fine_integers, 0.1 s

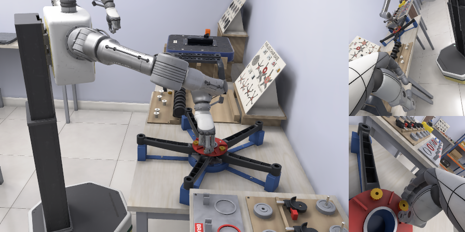R 478 -496 880, 0 0 -100, -27 -96 0, 27, tips 15 29 134, 26 72 135, 7 73 135, -11 43 71. L 365 579 1092, 0 0 -100, -17 99 0, 4, tips 17 -36 122, 19 -66 124, 7 -47 80, -11 -43 71. Base. Camera -117 -1516 1620, 36 81 -46, 92 -38 4
47841,-49646,87997,31082,-4269,-9,2738,1499,2890,13421,2573,7231,13530,697,7265,13547,-1055,4326,7088,36468,57921,109237,2684,-31298,14,394,1729,-3614,12230,1855,-6566,12367,718,-4690,8004,-1080,-4310,7132,0,0,0

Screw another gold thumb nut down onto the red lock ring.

47830,-49670,87377,31259,-2500,-9,2717,1488,2917,13415,2625,7274,13456,691,7188,13527,-1058,4339,7074,36517,57897,109242,2684,-31300,18,363,1708,-3601,12231,1830,-6532,12363,714,-4700,8025,-1083,-4332,7103,10,-16,-3
